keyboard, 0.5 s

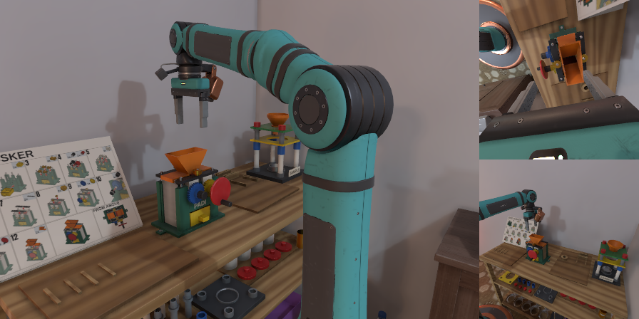R -138 139 943, 0 100 1, -76 0 64, 90. Base. Camera 464, 0 26 97, 100 0 0

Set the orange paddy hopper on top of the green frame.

> d3 r12 s6
